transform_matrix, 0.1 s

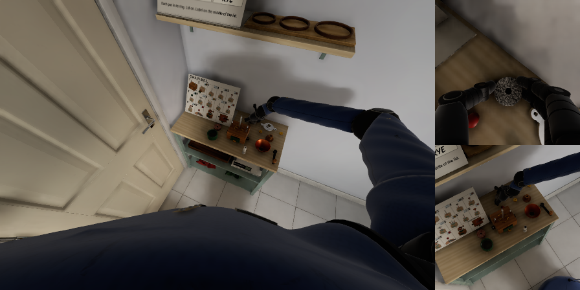R 943 -174 26, 49 6 -87, 31 -95 11, 44, tips 0 -35 176, 15 26 176, -15 38 178. Base. Camera 125 3 930, 51 7 -86, 13 -99 0
matrix: 0.815 0.306 0.492 0.943 0.318 -0.946 0.062 -0.174 0.485 0.105 -0.868 0.026; gripper: 0.044; thumb: 0.000 -0.035 0.176; index: 0.015 0.026 0.176; middle: -0.015 0.038 0.178
base: 0.000 0.000 0.000

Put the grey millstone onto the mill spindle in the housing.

matrix: 0.815 0.306 0.491 0.942 0.321 -0.945 0.057 -0.175 0.482 0.111 -0.869 0.023; gripper: 0.031; thumb: 0.000 -0.032 0.175; index: 0.015 0.030 0.177; middle: -0.015 0.031 0.177
